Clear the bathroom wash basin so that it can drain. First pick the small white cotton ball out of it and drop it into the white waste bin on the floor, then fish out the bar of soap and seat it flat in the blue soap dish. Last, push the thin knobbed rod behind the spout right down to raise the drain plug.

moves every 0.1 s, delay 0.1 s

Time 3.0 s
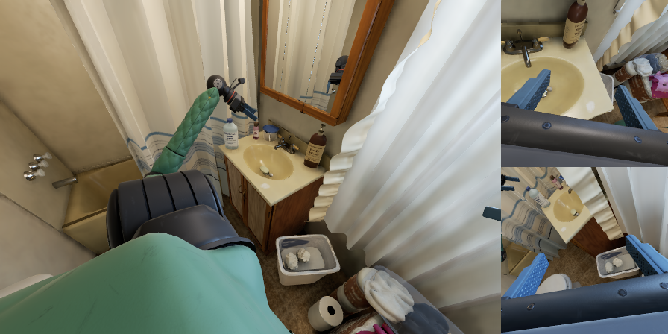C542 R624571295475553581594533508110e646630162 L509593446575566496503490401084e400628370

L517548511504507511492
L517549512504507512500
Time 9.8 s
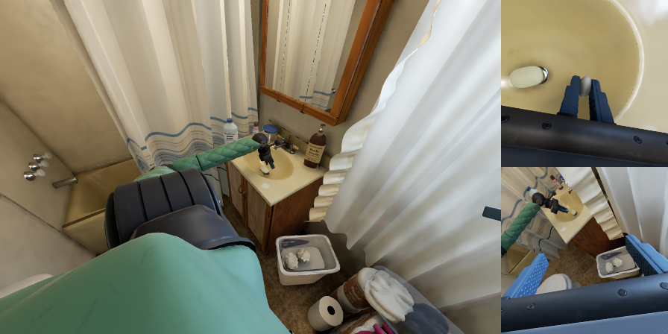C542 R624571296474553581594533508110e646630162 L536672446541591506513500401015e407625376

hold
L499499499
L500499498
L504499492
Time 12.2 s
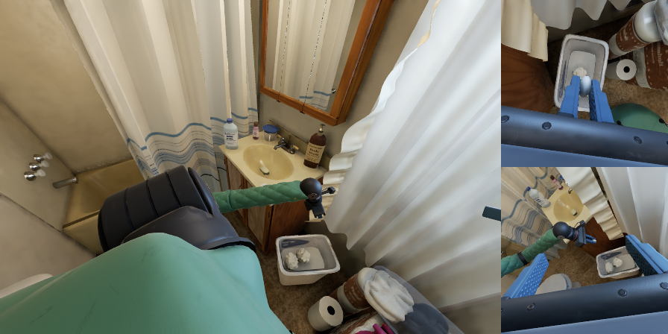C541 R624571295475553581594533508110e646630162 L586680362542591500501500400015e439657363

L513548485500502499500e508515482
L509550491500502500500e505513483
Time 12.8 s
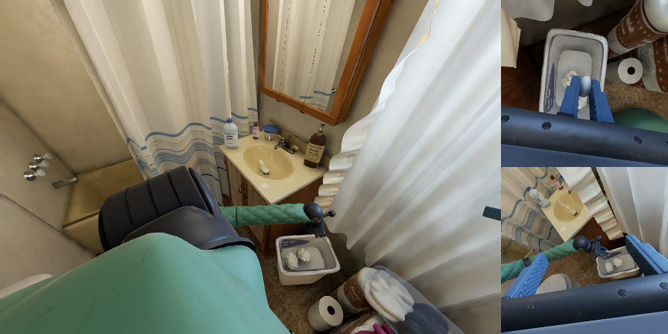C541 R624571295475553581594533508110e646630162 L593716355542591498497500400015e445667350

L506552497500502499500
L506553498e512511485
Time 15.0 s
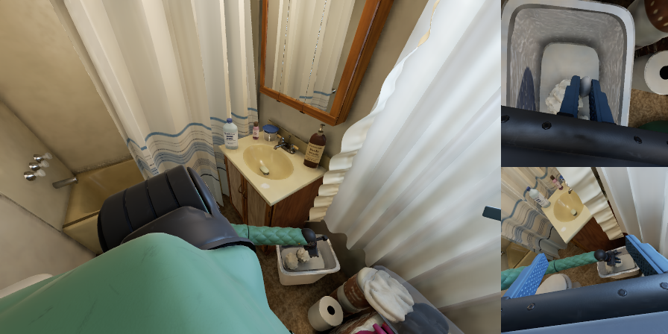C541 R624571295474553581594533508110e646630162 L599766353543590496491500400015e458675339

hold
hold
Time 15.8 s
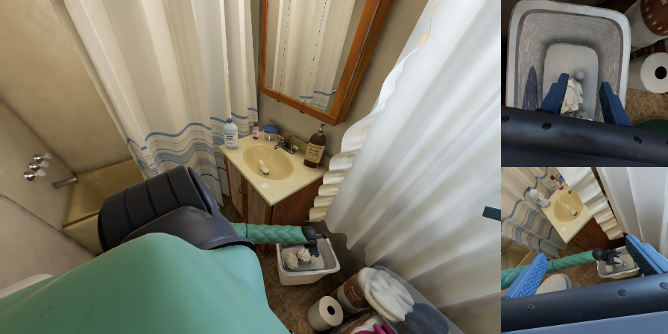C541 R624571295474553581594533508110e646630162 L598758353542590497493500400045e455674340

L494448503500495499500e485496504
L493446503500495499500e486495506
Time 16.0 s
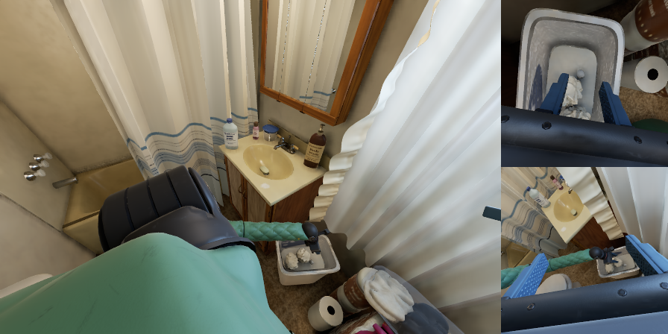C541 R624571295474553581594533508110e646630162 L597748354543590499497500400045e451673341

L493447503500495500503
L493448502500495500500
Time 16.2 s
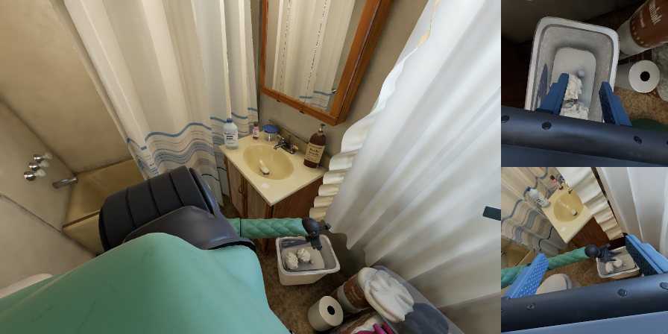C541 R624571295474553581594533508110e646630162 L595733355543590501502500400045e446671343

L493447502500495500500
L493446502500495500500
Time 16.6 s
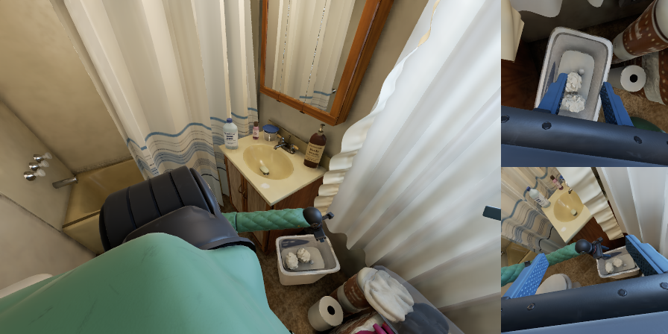C541 R624571296474553581594533508110e646630162 L593712356543590504509500400048e444669346

L492446505500495499500e500495509
L490448508501495500500e500493512
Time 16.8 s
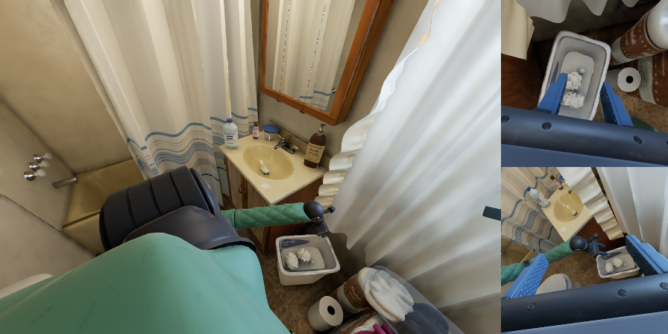C541 R624571296474553581594533508110e646630162 L591701356544590506512500401048e443668348

L487450513501494500503e499491514
L483455520500494500500e495489515
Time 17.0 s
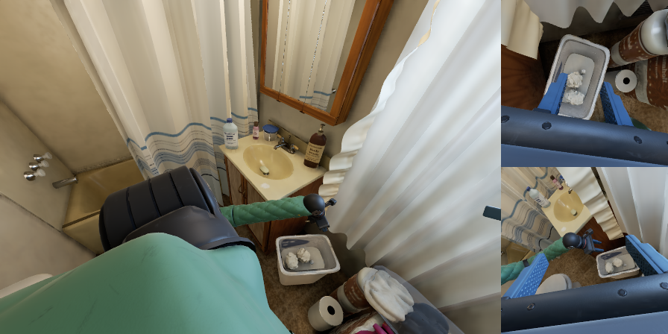C541 R624571296474553581594533508110e646630162 L589689358544590508516501401048e442667350

L479459526500494500509e491487516
L476467533500494500500e485485516
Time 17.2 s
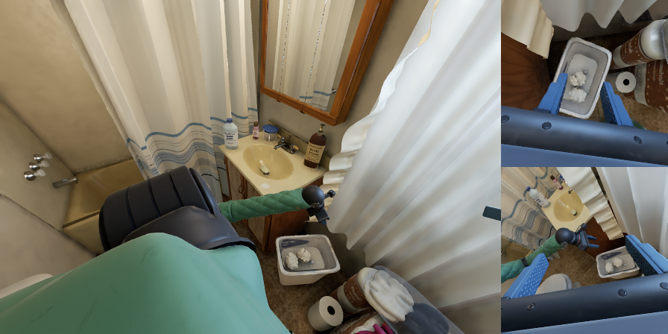C541 R624571295474553581594533508110e646630162 L586679362543590510521501402051e441664353

L474474539500494499506e481484515
L472483542500494499500e477483513
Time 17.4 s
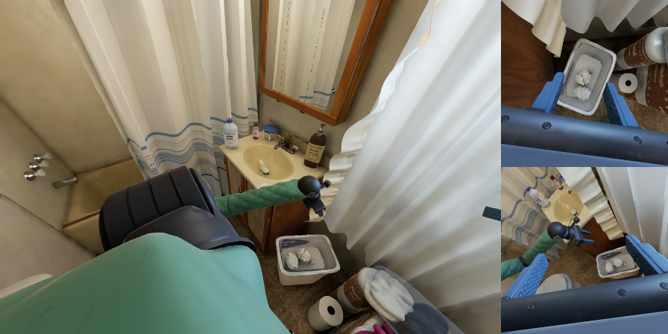C541 R624571295474553581594533508110e646630162 L581671370543589512526501403057e438661357

L471489545500494500504e475483511
L470495546500494500500e475484508
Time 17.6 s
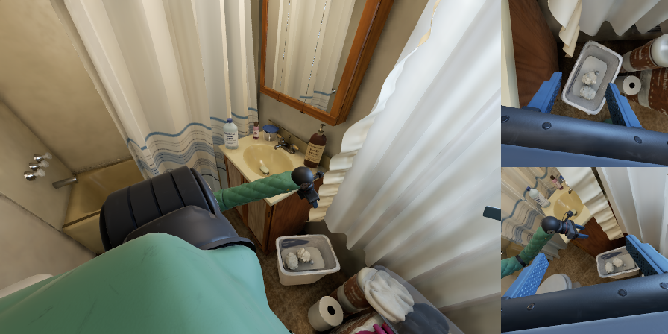C542 R624571295474553581594533508110e646630162 L575666379543589514530500405063e432657360

L471499546501494500505e476485506
L472501545501495500500e478486504
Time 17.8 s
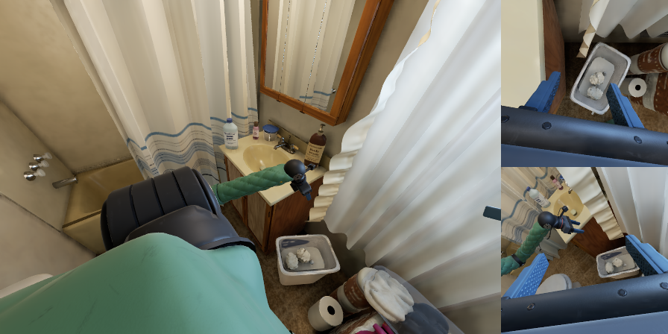C542 R624571295475553581594533508110e646630162 L568665389542589516534500406067e426653361

L472500546500495500505e480486504
L471500546500495500500e481487504
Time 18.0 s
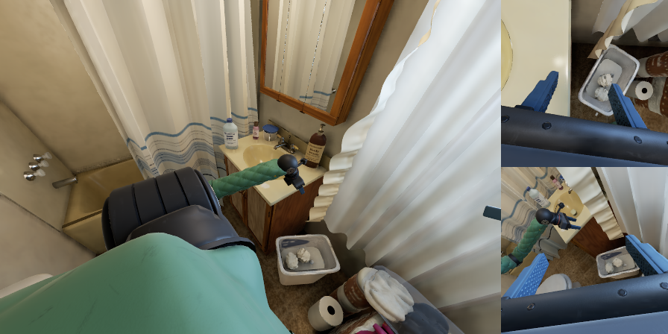C542 R624571295474553581594533508110e646630162 L562665400542589518538500407072e421650362

L470501546501495500505e483488503
L471501546501495499500
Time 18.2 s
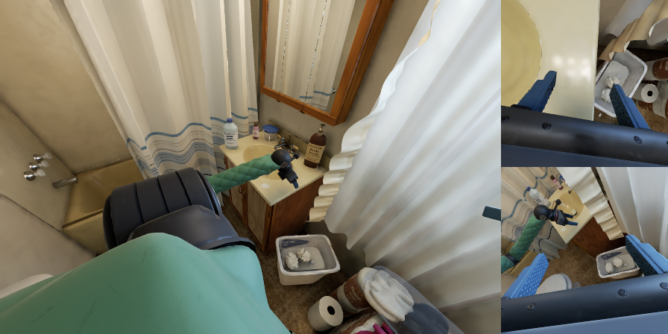C542 R624571296474553581594533508110e646630162 L556665410541589519541500409077e417647363

L471500546501495499504
L471500545501495500500
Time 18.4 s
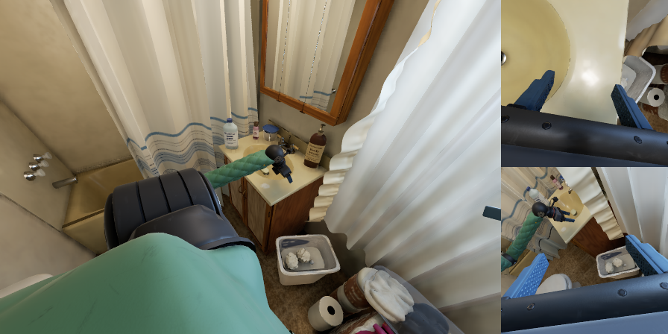C542 R624571295474553581594533508110e646630162 L550666420541589521545500411082e413644363

L471501546501495500505e493492504
L474505545500495500500e497495503
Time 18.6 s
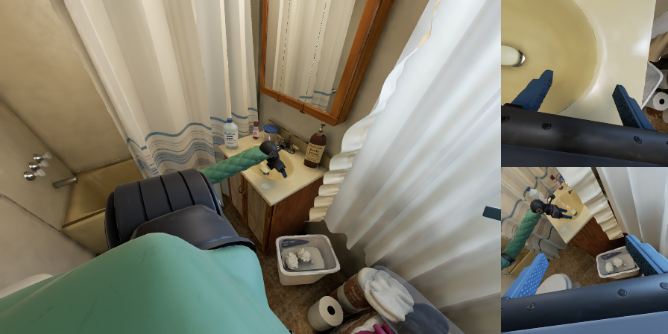C542 R624571295475553581594533508110e646630162 L542666433540589523549500413091e409641365

L475510545500495500500e500495504
L478515545501496500500e502496505
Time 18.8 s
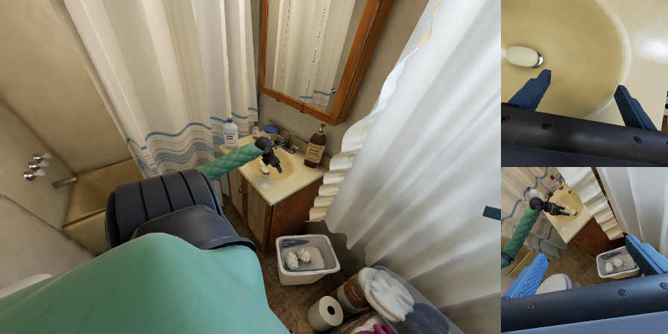C542 R624571295474553581594533508110e646630162 L538667441540589524551500414091e409640365

L480522545e506499506
L484528542501498500500
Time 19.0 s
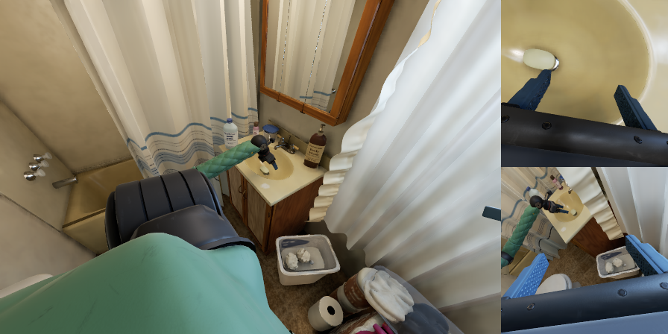C542 R624571296475553581594533508110e646630162 L533670451539588525554500416091e409639366

L487531539
L491531534
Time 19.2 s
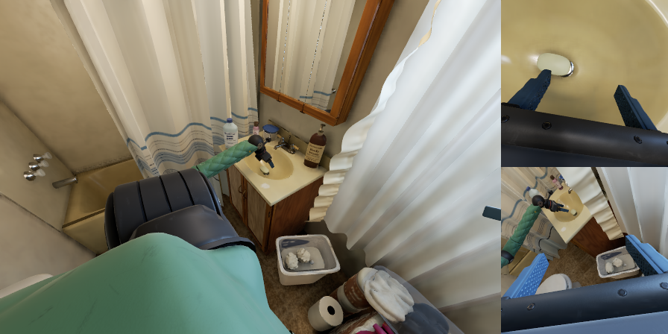C542 R624571295475553581594533508110e646630162 L529676461539588526555500416091e411639367

L494530529
L496523521
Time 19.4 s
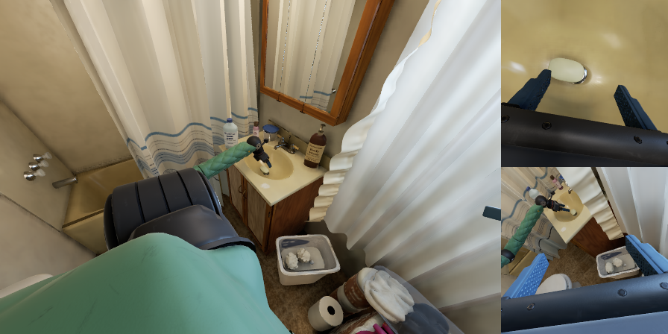C542 R624571295475553581594533508110e646630162 L527683469539588526555500417091e414640369

L498515513
L499507505
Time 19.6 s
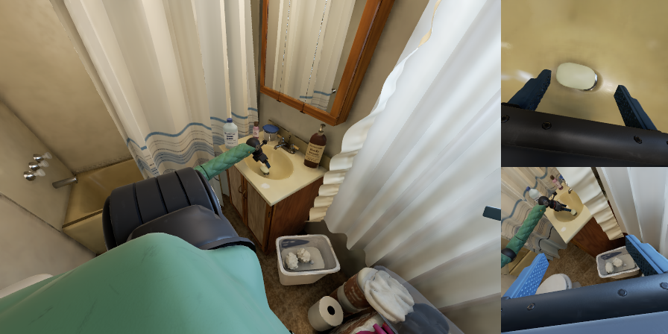C542 R624571295475553581594533508110e646630162 L526689474539588526555500417091e416640370

hold
hold
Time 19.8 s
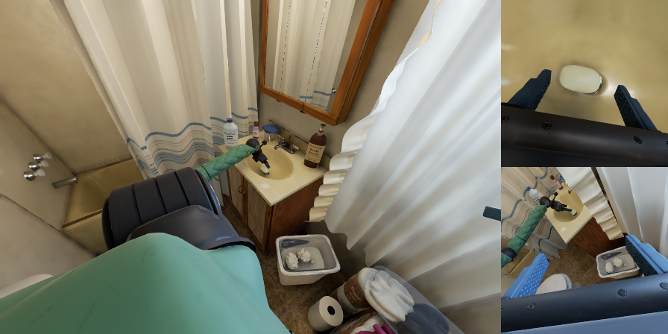C542 R624571295475553581594533508110e646630162 L526691476539588526555500417091e417640370

hold
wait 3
L500499498
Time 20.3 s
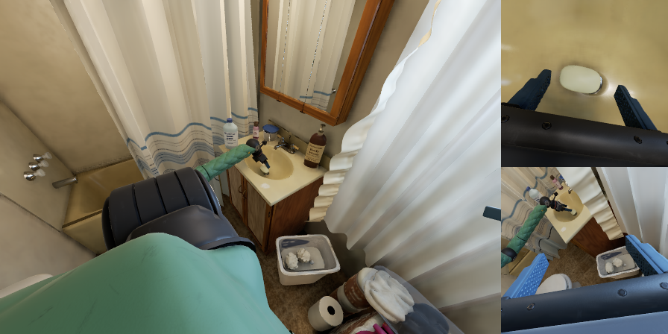C542 R624571295475553581594533508110e646630162 L526691476539588526555501417091e417640370

hold
L500499499
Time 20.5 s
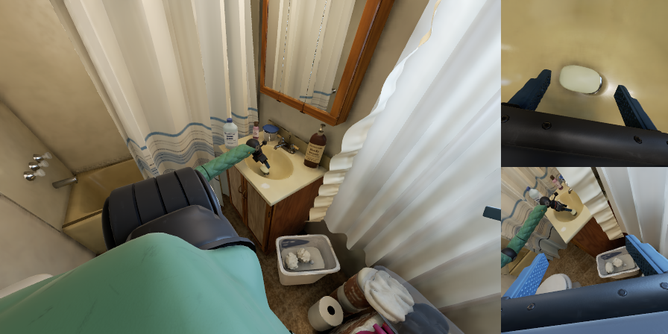C542 R624571295475553581594533508110e646630162 L526691475539588526555501417091e417640370

hold
L500503500
L500510501e508506499
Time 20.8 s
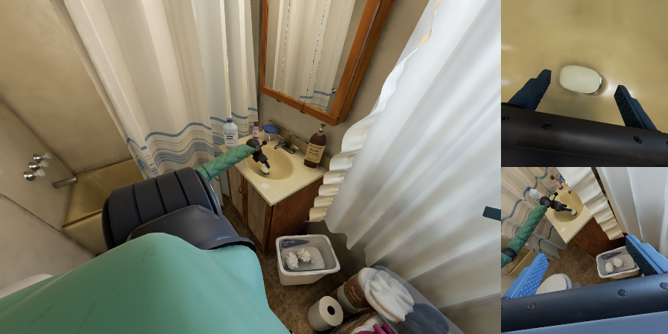C542 R624571295475553581594533508110e646630162 L526691476539588526555501417091e418641370

L501516502500501500500e510508498
L502521502
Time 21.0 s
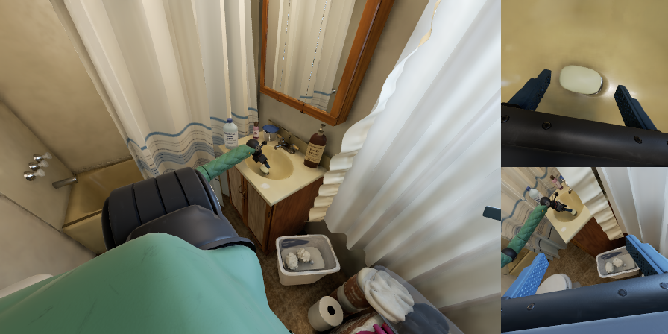C542 R624571295475553581594533508110e646630162 L526693476539588526555501417091e418641370

L501521502500501500500
L502518501
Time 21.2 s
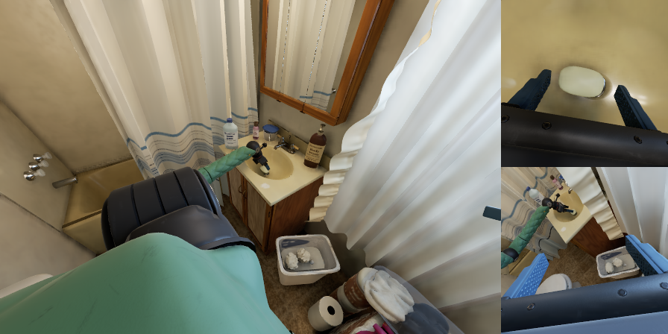C542 R624571295475553581594533508110e646630162 L526698477539588526554500416091e420643369

L502515502
L502513501
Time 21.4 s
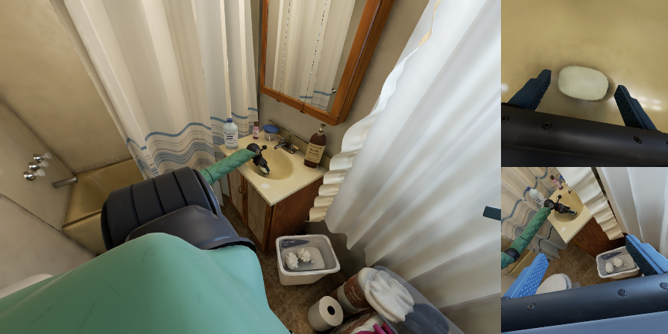C542 R624571295475553581594533508110e646630162 L527702477539588525554500416091e422644369

L501510500
L501504499
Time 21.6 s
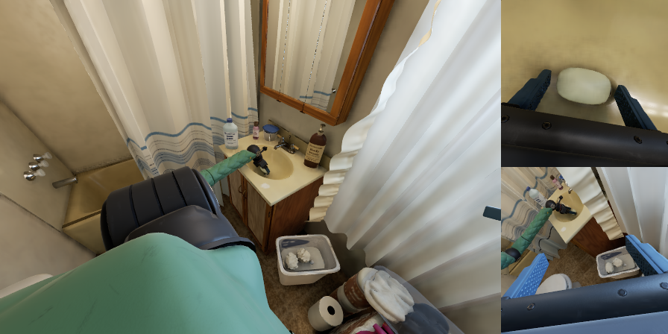C542 R624571295475553581594533508110e646630162 L527705478539588525554500416091e423645369

L500500499
L500499499500500500483
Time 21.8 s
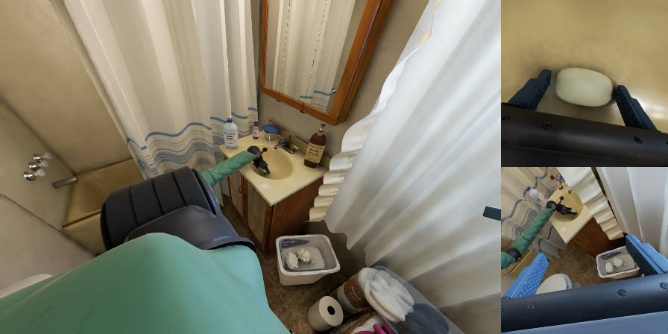C542 R624571295475553581594533508110e646630162 L528706478539588525554500416091e424645369

hold
hold
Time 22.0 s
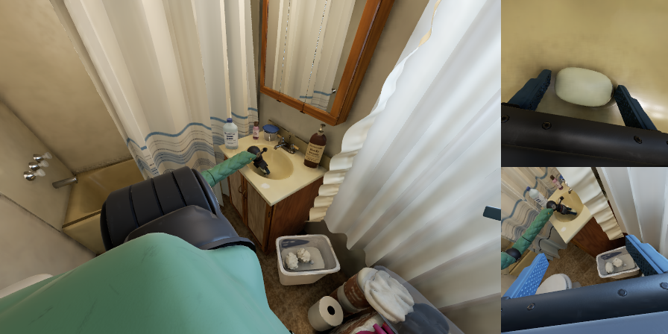C542 R624571295475553581594533508110e646630162 L528706478539588525554500416091e424645369

hold
hold
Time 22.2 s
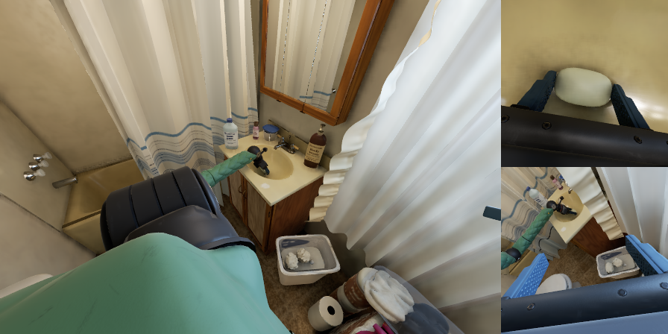C542 R624571295475553581594533508110e646630162 L528706478539588525554500416077e424645369

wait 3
L499498499
L498492498
L497485498
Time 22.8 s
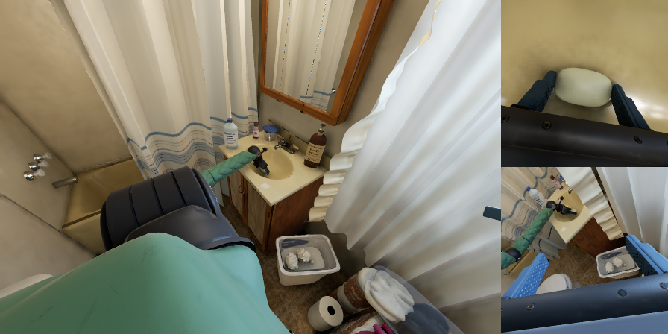C542 R624571295475553581594533508110e646630162 L527706478539588525554500416077e424645369

L496478498e494495502
L494473500e493493503
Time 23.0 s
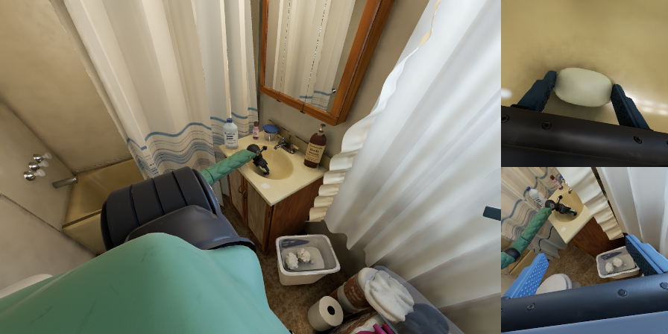C542 R624571295474553581594533508110e646630162 L526700478539588525554500416077e422643370

L492466505e493488507
L490461510e493485511
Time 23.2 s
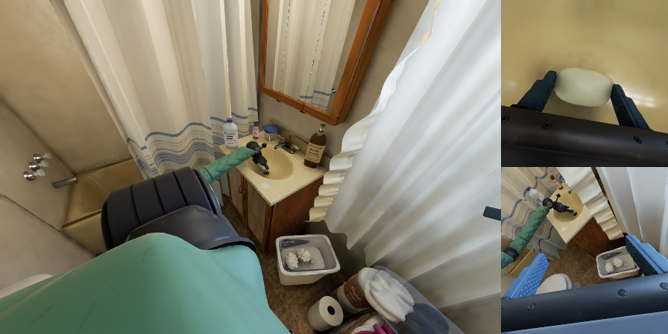C542 R624571295474553581594533508110e646630162 L525696478539588525554500416077e420643370

L491463512
L491467513
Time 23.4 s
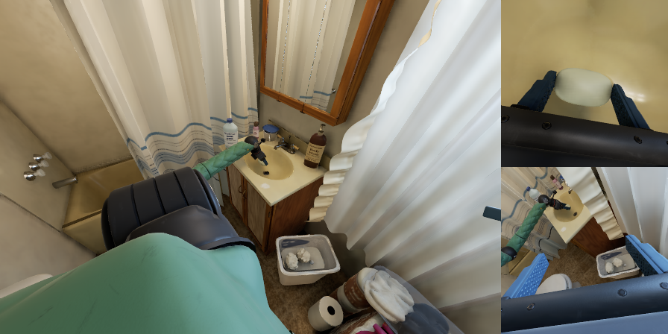C542 R624571295475553581594533508110e646630162 L523687481539588525554500416077e419639372

L493474510
L495483506
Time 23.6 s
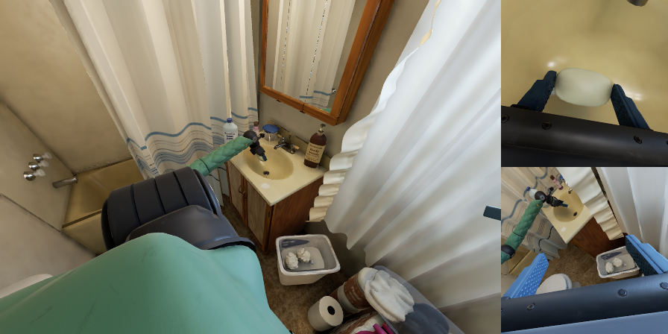C542 R624571295475553581594533508110e646630162 L521679484539589525554500416077e417634376

L498491502
hold
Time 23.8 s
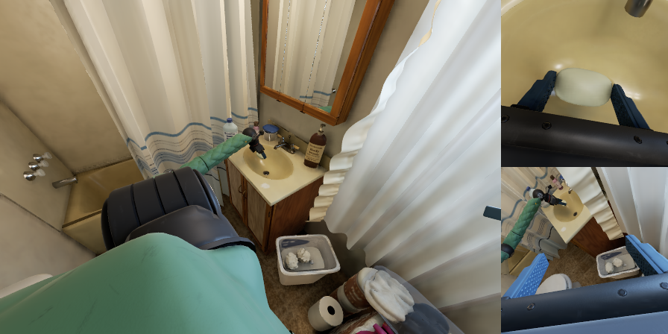C542 R624571295475553581594533508110e646630162 L521677485539588525554500416077e416633376

hold
L500493502
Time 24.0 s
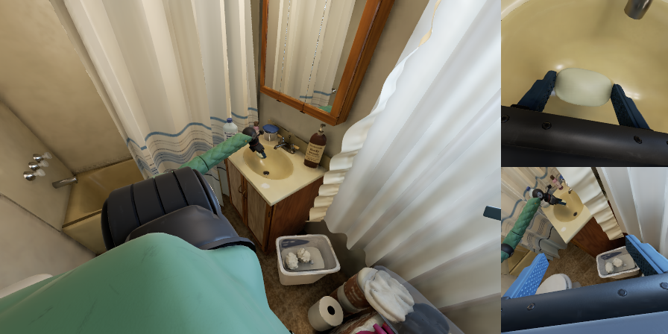C542 R624571295474553581594533508110e646630162 L521677485539588525554500416077e416633376

L501485505500498500500
L502474509500496500500e507494509
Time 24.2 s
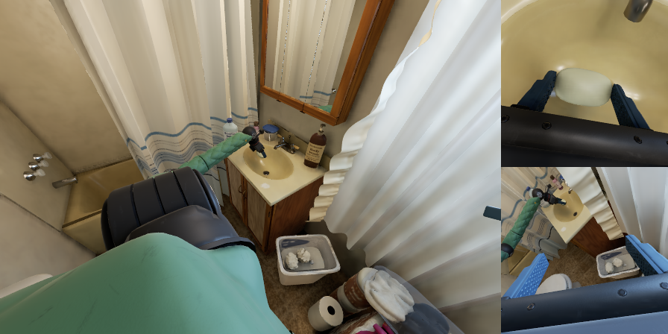C542 R624571295475553581594533508110e646630162 L521674486539588525555500416077e417632377

L504466512500496500500e510491512
L506460517500495500500e512486517
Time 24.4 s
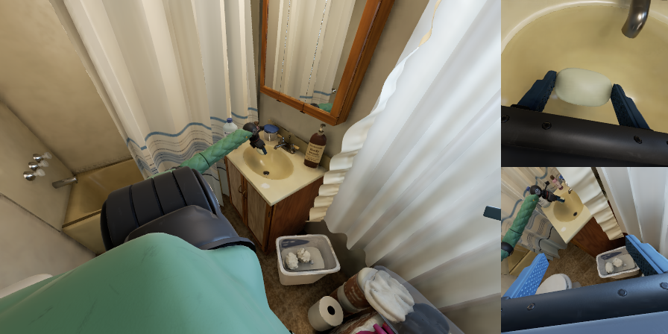C542 R624571295475553581594533508110e647630162 L522669488538588526557500418077e418631378

L507458522500494500500e516484520
L508460527501493500500
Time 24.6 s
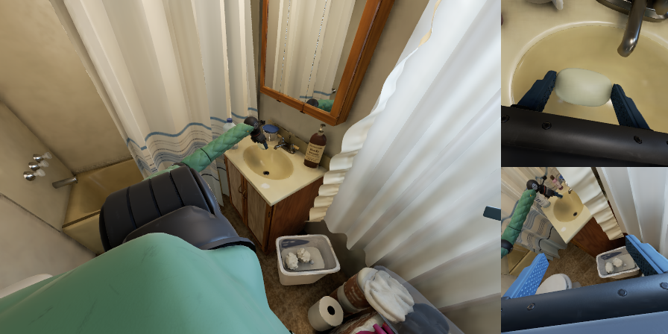C542 R624571295475553581594533508110e646630162 L523661493537589528560500420077e420628382

L510464533501493500500
L513476538500493500500
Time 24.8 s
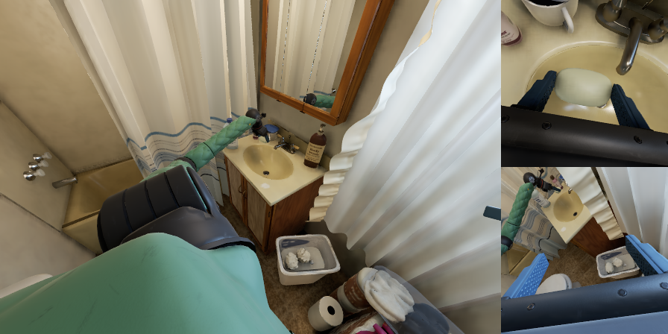C542 R624571295475553581594533508110e646630162 L525652499536588530564500424077e424624387

L515485542501493499500e544490522
L516493545501494499500e550492520
